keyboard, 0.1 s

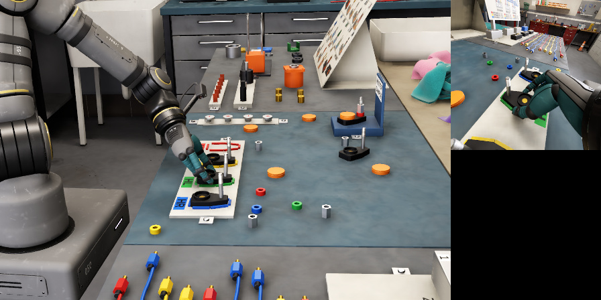R -46 447 1015, 59 81 -5, -8 0 -100, 21, tips 12 15 105, 12 60 105, 5 38 52. Base. Camera 469, -1 37 93, 100 4 0

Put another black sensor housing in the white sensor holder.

> z3 thumb 0 -1 -1 index 0 1 0
